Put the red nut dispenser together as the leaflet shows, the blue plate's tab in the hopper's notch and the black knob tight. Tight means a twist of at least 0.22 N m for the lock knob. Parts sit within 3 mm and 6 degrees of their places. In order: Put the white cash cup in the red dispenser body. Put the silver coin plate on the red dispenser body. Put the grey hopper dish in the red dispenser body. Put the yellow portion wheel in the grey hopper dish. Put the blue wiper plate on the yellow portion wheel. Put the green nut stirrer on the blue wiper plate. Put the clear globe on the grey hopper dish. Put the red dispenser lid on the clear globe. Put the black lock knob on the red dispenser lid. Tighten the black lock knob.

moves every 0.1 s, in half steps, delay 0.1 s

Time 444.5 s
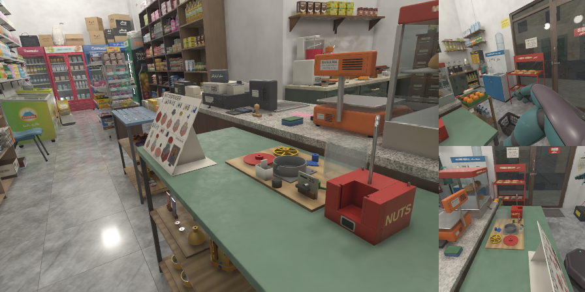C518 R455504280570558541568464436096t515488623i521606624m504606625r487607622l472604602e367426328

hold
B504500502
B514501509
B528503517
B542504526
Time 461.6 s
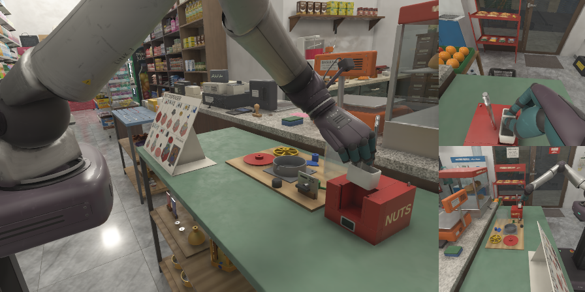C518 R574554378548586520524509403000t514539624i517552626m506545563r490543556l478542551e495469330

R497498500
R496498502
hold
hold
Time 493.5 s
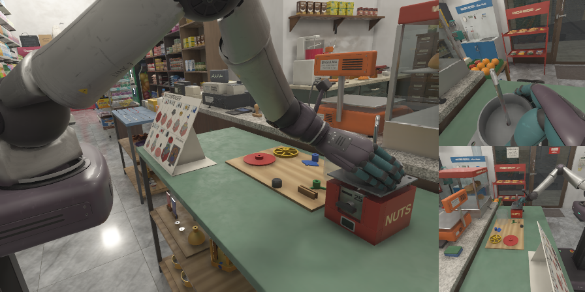C518 R580560383562571534550498413096t515485621i521607623m504605626r488605622l472600605e497476326

R497510500i499487503m501490501r501495501
R497510500
R497512500
R497512500
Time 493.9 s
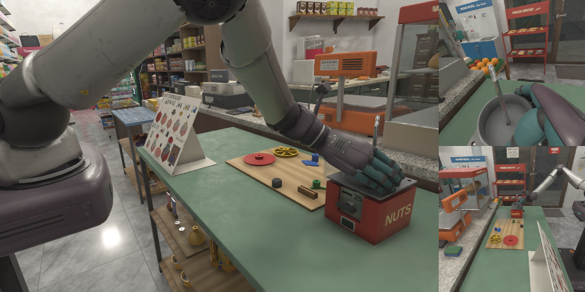C518 R580562383562571534550498413096t515485621i521606623m504605626r488605622l472600605e497477326

R497512500
R498510499
hold
hold
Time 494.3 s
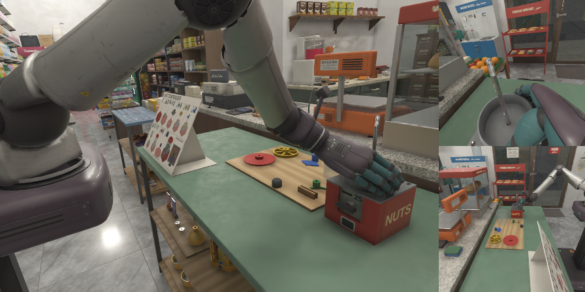C518 R580564383562571534550498413096t515485621i520606623m504605626r489602622l472600605e498478326

R497498500t499514503r498499500
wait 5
Rt500509502i500493502m501494501r499499500
R498496499t500501500i500499500m500499500r499500500l500501500
Rt500498499i500502499m500502499r500502500l500501499
R497494497t500496498i500503498m500504498r500504500l500503498
R484486492t500494497i500508495m500511493r500513495l500507496
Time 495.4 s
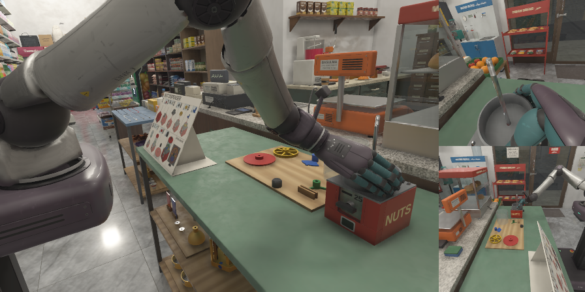C518 R580564383561571534550498413096t515483620i520608622m504606626r489603622l472600604e498478326

R467476483t502491494i501510494m500511493r500509495l500512492
R454466475t499495497i501507496r499507495
R447458469t497498498r499506496
R443446466t499500500
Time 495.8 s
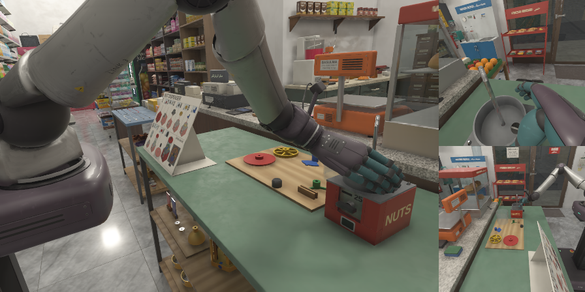C518 R575560380562571534550498413096t515475616i521617617m504617619r489614617l473610598e496474324

R438438465
R443440468l500503497e446442471
R454450475t501500500e455456476
R472468484
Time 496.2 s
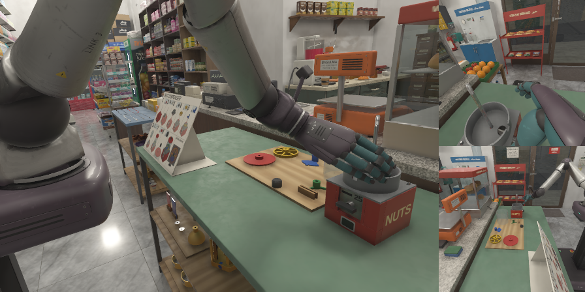C518 R566551375562571534550498413096t515476616i521617617m504618618r488618615l473610598e487464319

hold
hold
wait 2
Ri500500501m500499500l499503498
Rt500502502i498497503m500483502r499492502
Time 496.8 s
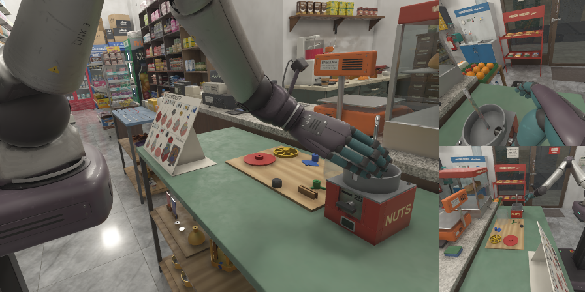C518 R564548374562571534550498413096t515476616i521617617m504618618r488618615l474610598e484461317

Rt502506504i496493505m500448492r499458502l500481508
Rt501511506i495489506m502432469r501428477l504444504
Rt500511505i496490504m502446456r502435457l506429478
Rm502475468r502465454l505450457
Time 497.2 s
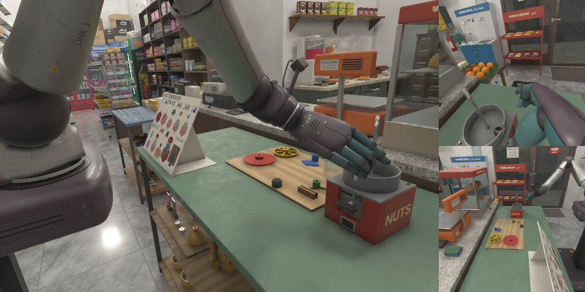C518 R564548374562571534550498413095t516481620i518612621m504569611r487577616l474590606e484461317

Rt499503501r501490474l503479462
Rm500499494r501498491l501498480
Rr501500497l501500496
R498496509498496499500t500515501i500484502r500500495l500501496
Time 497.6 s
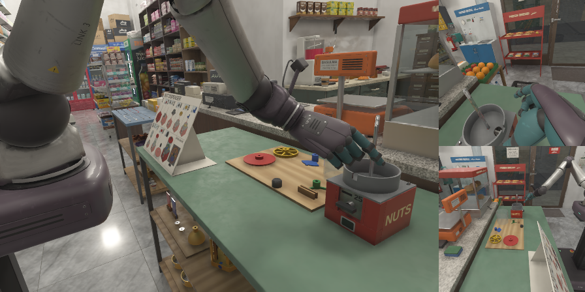C518 R564548374562571534550498413071t515488623i515605623m506544578r490540571l479538564e484461317

R499486533497488500500t500518502i500481502r500500496
R500476562495478503500t500516501i500483501
R500464594495468506500t500513500i500487500
R500456617492460506500t500513500i500489500e502484535
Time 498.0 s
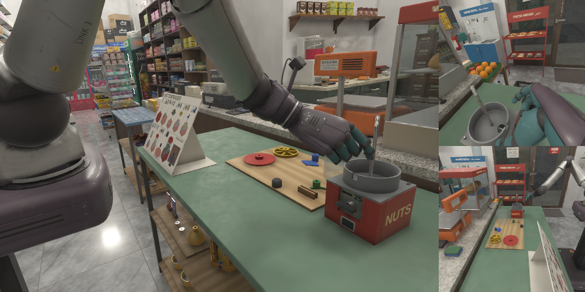C518 R564547378559572536554497416047t515504624i515588625m506544575r490540566l478539560e484460318

R501452631491454508500t500506500i500495500e505486538
R502450636491452508500i500498500e508490540
R502452639491452508500t500502500i500498500e514494543
R500458641491452508500e519502547
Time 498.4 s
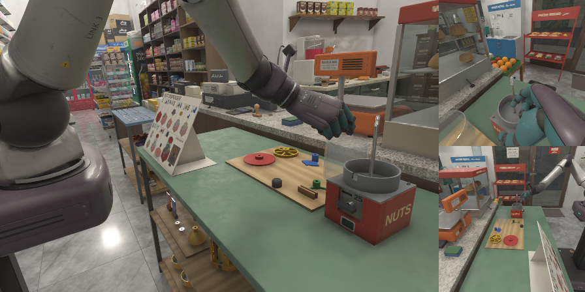C518 R564540398547576545573496431033t515514624i515579625m506544575r490540566l478539560e484458325

R502466642491450508500t500504500e526512550
R502478642489450507500t500507499i500492499m500500499r500500499l500500499e535524555
R502492642489450507500t500501500i499499500r501500500l501500500
R501504643489450504500r500500501
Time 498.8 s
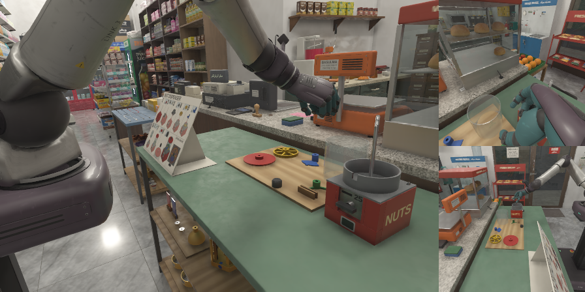C518 R564534421529581551589497454027t515517624i516576625m506544574r490540566l478539560e488459333

R501518643489450504500r500500501
R502530642489452504500t500499500m500500501
R503544638489452501500
R503556635489454501500e548586586
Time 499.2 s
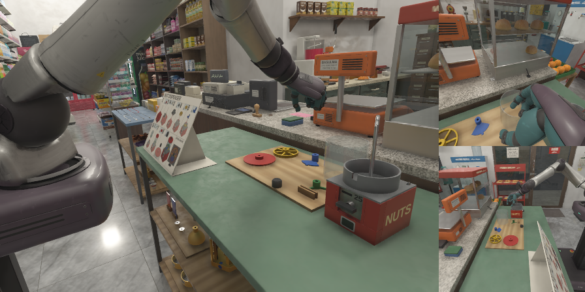C518 R564537445512585552598498480028t515517624i515576625m506544574r490540567l479539560e496466344

R501564631490456500500
R499570629490456500500
R501572628490456500500
R501574628490456500500
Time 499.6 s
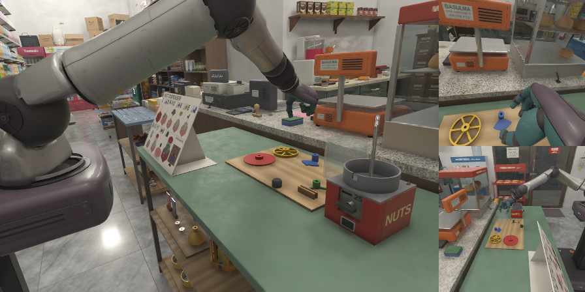C518 R564546466499588547600498506028t515517624i515576625m506544574r490540567l479539560e503480359

R500576625490458500500
R498586615490464500500
R494602591493474499500
R493610565496484499500
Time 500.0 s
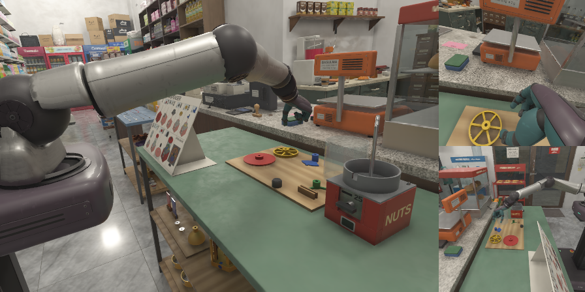C518 R563559487488591540595500530028t515517624i515576625m506544574r490540567l479539560e504498377

R492598538498492499500
R493574521
R496542507
hold
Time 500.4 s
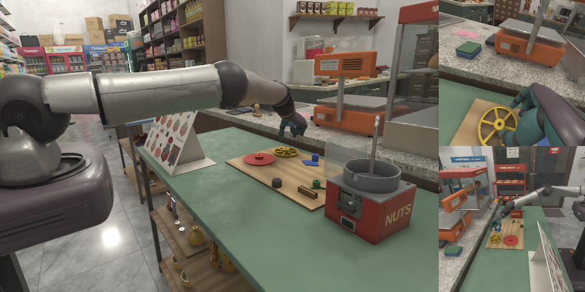C518 R562575496485592537593500537028t515517624i515576625m506544574r490540567l479539560e501512388

R500504497
hold
hold
hold
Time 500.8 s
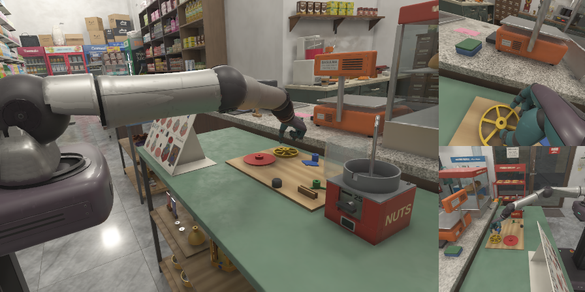C518 R562577497485592537593500537028t515517624i515576625m506544574r490540567l479539560e501513389

hold
R501498496
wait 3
R497514500
R495530503t500501500
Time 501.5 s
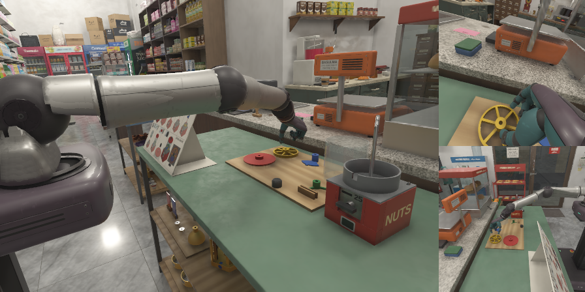C518 R562578496485592537593500537028t515517624i515576625m506544574r490540567l479539560e501513389

R494544508t501506499i501495499m500500499r500500499l500500499
R492546509t500503500i500497500m500499500l500499500
R494542511t501507499i501493499m500500499l500500499
R494536508t500502501i500498501m500500501l500500501
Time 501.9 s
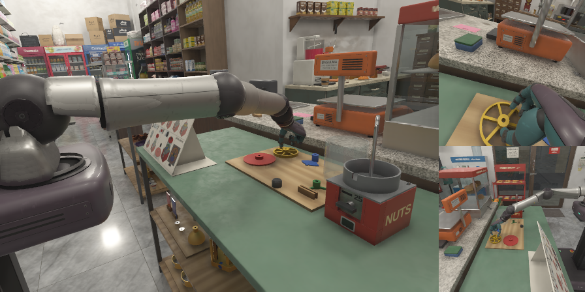C518 R562583498485592537593500537023t515521624i515573625m506544574r490540566l479539559e499517392

R496522505t500503500i500497500
Rt499502501i499497501m500500501
R498502499t499504500i499495500
hold
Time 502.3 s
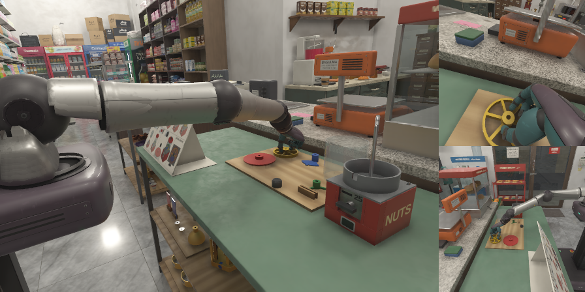C518 R561588499485592537593500537018t515524624i515570625m506543575r490540566l479539560e498521394

Rt500505500i500494500l500500499
Ri500494500
Rt500501500
Rt501505499i501494499m500500499
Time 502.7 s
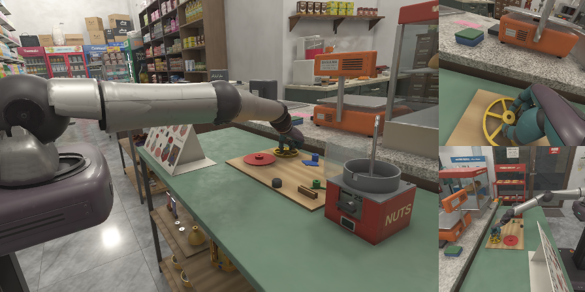C518 R561588499485592537593500537012t515527625i515566626m506543575r490540566l479539560e498521394

Rt501513496i502487495m500500497r500500498l500500498
R498496496t502521493i503480492r500500497l501500497
R498486496t502522492i503480492m500500497
R498472496t501515496i502487496m500500497r500500497l501501497
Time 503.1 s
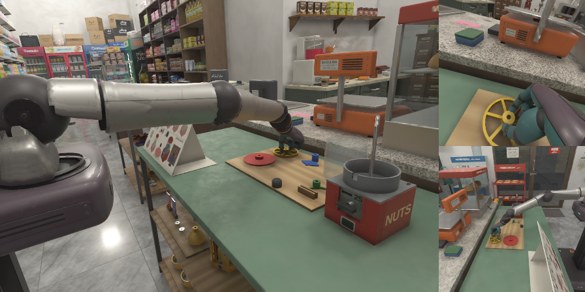C518 R561589499485592537593500537010t515528624i515563625m506544572r490540563l479539557e498521394

R500452497t501509498i502492498m500500497r500500497
R500440497i501492498m500500497l500500498
R500438497m500500497r500500497l500500498
R497444497m500500497l500500498
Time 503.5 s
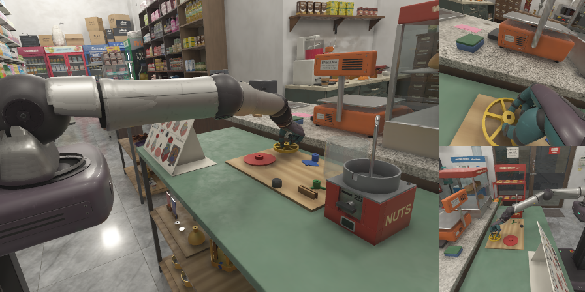C518 R562581499485592537593500537011t515528624i515564625m506544569r490540560l479540555e499517393

R497464497
Rm500500497r500501498l500501498
hold
hold
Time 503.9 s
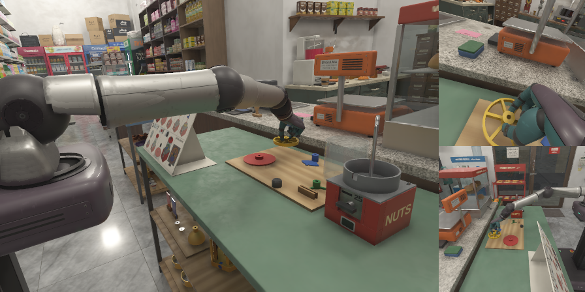C518 R561576499485592537593500537011t515528624i515564625m506544565r491540558l479541552e499513392

R499470489500506500500m500501498r499501499l500501499
R499444479500514500500
R501412462498526499500
R499402442498536499500r500502499
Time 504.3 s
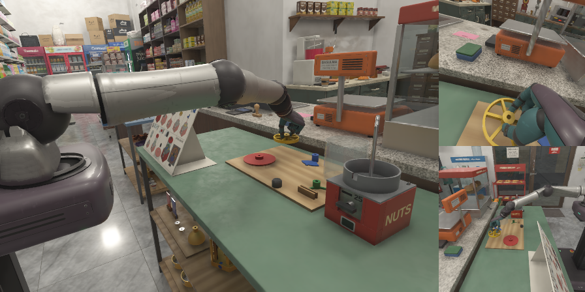C518 R561571498487592538595500533011t515528624i515564625m506545563r490541557l478542551e500510390

R496410424500542500500t501511497i501490497
R493430408500548500500t502513496i502488496
R490450399499550502500t502515496i503486496
R490458396497550500500t502517495i503484495
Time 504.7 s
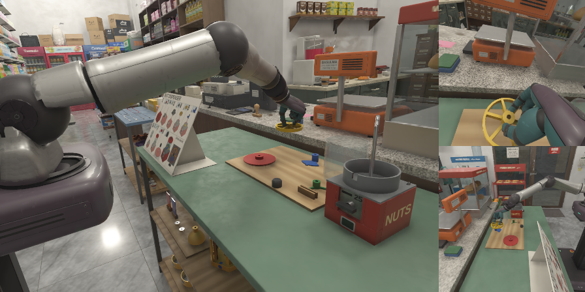C518 R561558486496592540600500510011t515529624i515564625m506545563r490543556l478542551e502493382

R489460395497550500500t502519494i503482494
R487460396499550502500t502521493i503480492
R487462396499552502500
R489462397499552502500i503479492
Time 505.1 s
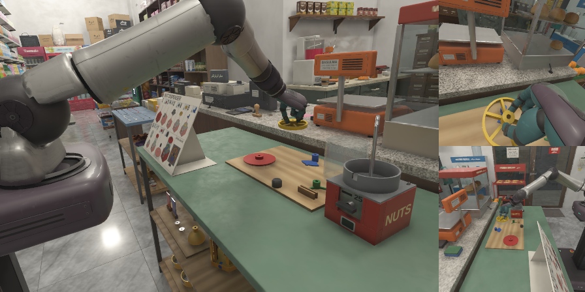C518 R560551470507592539598500482010t515529624i516563625m506545563r490543556l478542551e500480373

R489462397497552500500i502480493
R488460399497550500500
R488460399499550502500
R488460399499550502500e483462470
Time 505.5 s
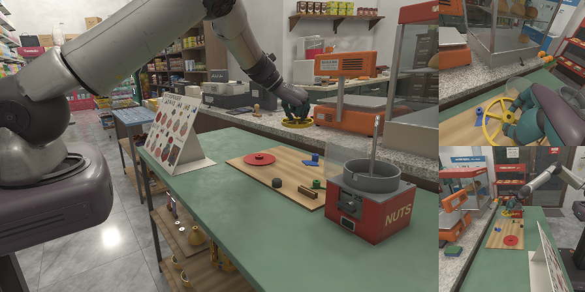C518 R559545453518592535589500454010t515529624i516564625m506545563r490543556l478542551e496470368

R489462400499552502500
R489462400499552502500
R488460402499552502500
R489460400499550502500
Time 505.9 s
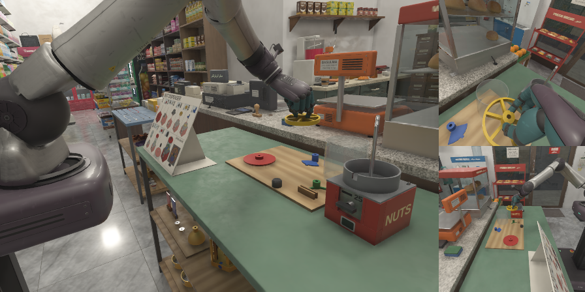C518 R558539437527592528572500431010t515529624i516564625m506545563r490543556l478542551e493463362

R488462402499550502500
R489462400499550502500
R488462402499552502500
R489460400497552503500
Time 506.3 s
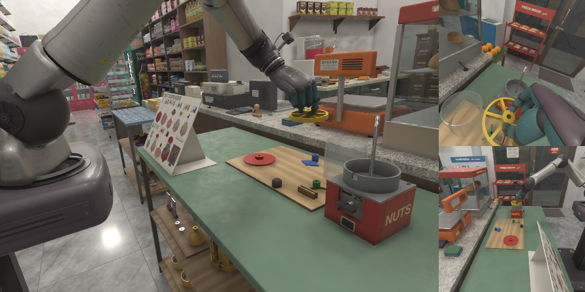C518 R556533421534592519550500414010t515529624i516564625m506545563r490543556l478542551e489457358

R488460402497552503500
R491460401499550502500
R491462401499550502500t504521494
R492462403499550502500
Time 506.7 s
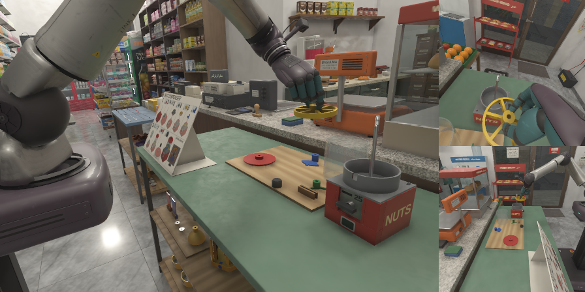C518 R555527404537593509524499403010t515529624i516564625m506545563r490543556l478542551e486453354

R498462402499552502500t504519494i503481493
R510464407499550502500t502521493i503479492
R547474422500544500500t502519494i503481494
R587484442500534500500t501512497i502487497
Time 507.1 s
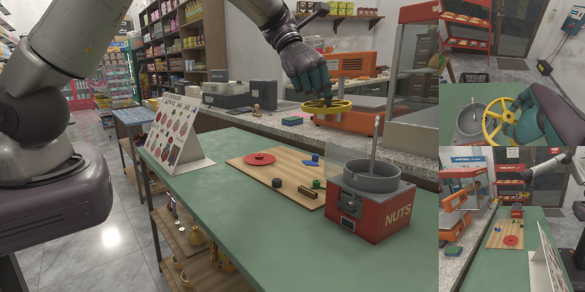C518 R556521389537593497496499400010t516529624i515564625m506545563r490543556l478542551e484451350

R618498470t501509498i502490498
R625508490498510499500i501490497
R604516500t501511497i501488496
R573520503t501514496i502486495
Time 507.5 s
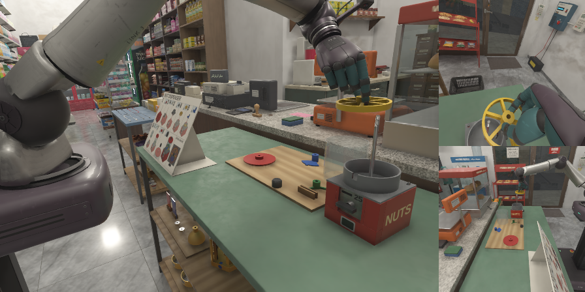C518 R574521383536593493483499401011t516529624i515564626m506545563r490543556l478542551e491460355

R539516503t501517495i502484495
Rt502519494i503482494
Rt501512497i502489497
R500500500t501509497i502491497
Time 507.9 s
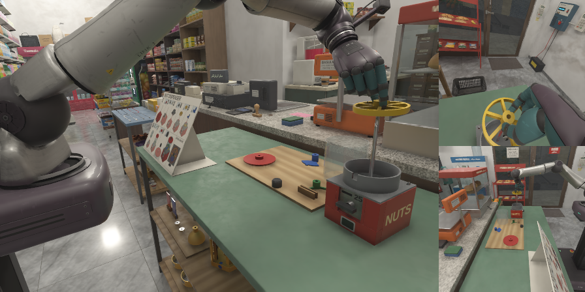C518 R581523384537593492483499401010t516529624i515564625m506545563r490543556l478542551e496467360

hold
Ri501490497
hold
R498500499500500503500
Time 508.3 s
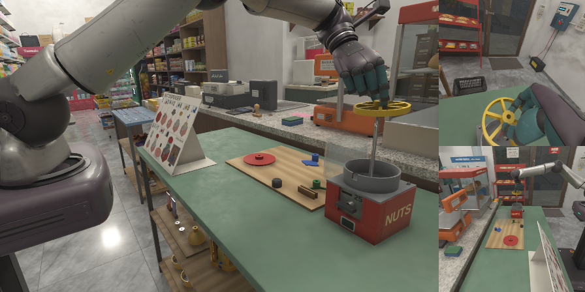C518 R581524384537593492483499401011t516528624i515564625m506545563r490543556l478542551e496467360

R497502500499500504500
R497504500501500506500
R497504500499500504500
R497502497499500504500
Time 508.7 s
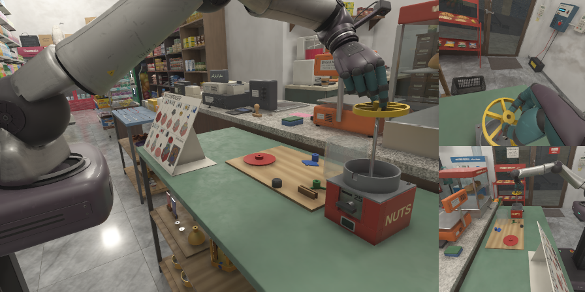C518 R581524384535593492483498401011t516529624i515564625m506545563r490543556l478542551e496468360

R497504497499500504500
R497504497
R498508499500500503500
R498510499
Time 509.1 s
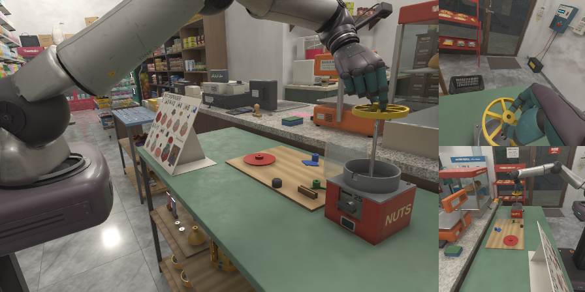C518 R581525384533594492484497401011t516529624i515564625m506545563r490543556l478542551e497469361

R498512499
R498512499
R497512497
R497512497t500510498
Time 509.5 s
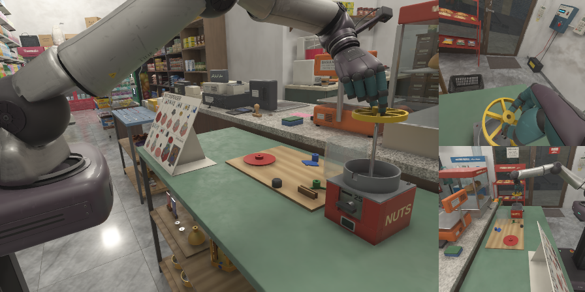C518 R581527384532594492484497401011t516529624i515564625m506545563r490543556l478542551e497470361

R497512497
R497512500
R497512500
R498512499
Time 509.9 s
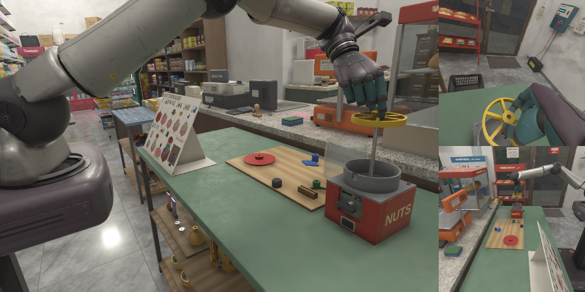C518 R581529384532594492483497401011t515529624i515564625m506545563r490543556l478542551e498470361

R498512499
R498512499
R498514499
R498514499
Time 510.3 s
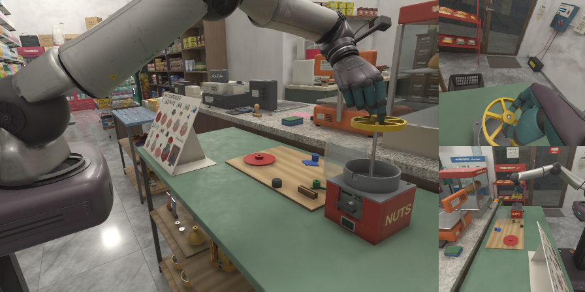C518 R581532384532594492484497401011t515529624i515564625m506545563r490543556l478542551e498471361

R498510499
hold
hold
R496500499
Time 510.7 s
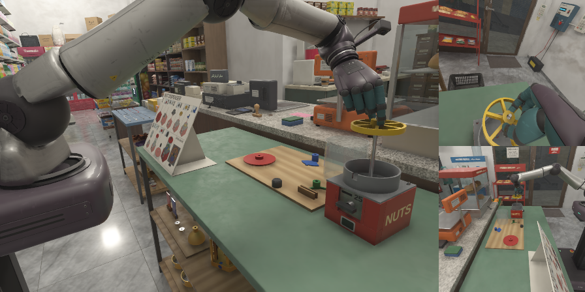C518 R581533384532594492484497401011t515529624i515564625m506545563r490543556l478542551e499472361

hold
hold
R498518499
R498540499
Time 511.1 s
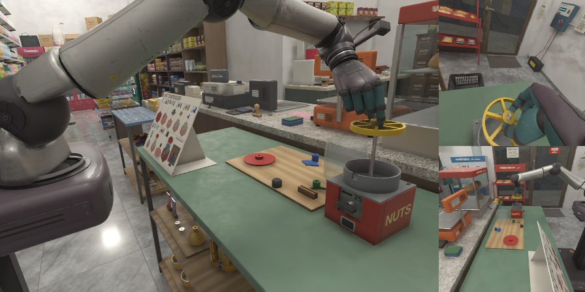C518 R581534384532594492484497401011t515529624i515564625m506545563r490543556l478542551e499472361

R498568499
R500584497
R498592499
R498594499503500500500
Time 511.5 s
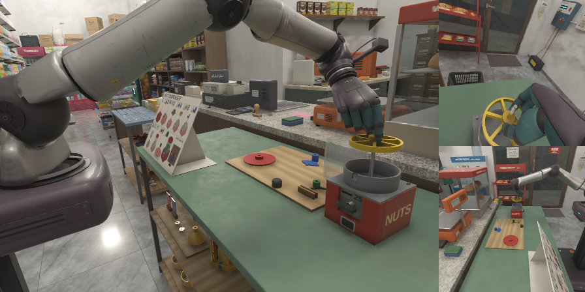C518 R581545384532594492484497401011t515529624i515564625m506545563r490543556l478542551e500475360

R498590499
R498582499
R497566497
R497546497
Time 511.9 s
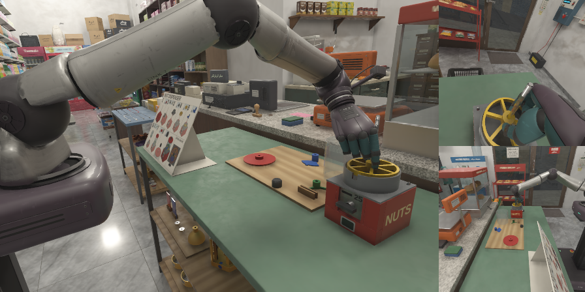C518 R581559384532594493483498401011t515529624i515564625m506545563r490543556l478542551e503482360

R498528499
R498518499t501507498i501493498
Rt500503500i500498500
Rt500499500i500501500
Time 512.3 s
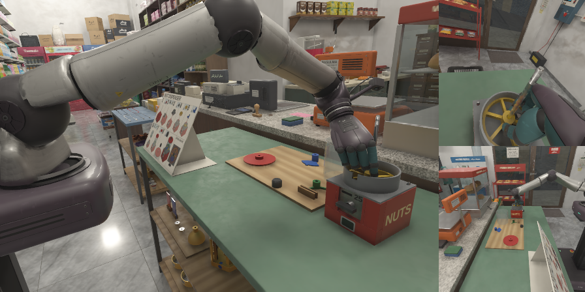C518 R581564384532594493484498401011t515528624i515564625m506545563r490543556l478542551e504485361

Rt500497500i500503500
Rt500495500i500505500
Rt500493500i500507500m500499505r500498504l500498504
Rt500495500i500506500m500499506r500499503l500499503
Rt500498500i500503500m500500506r500498507l501498506
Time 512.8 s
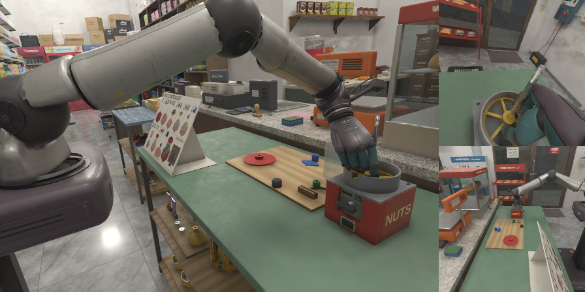C518 R581565384532594493484498401018t515524624i515569625m506544564r490543556l478541552e504485361

Rm500500506r500500504l500500503
Rm500500506r500500504l500500503
Rm500500502r500500502l500500502
R497498500m500500502r500500502
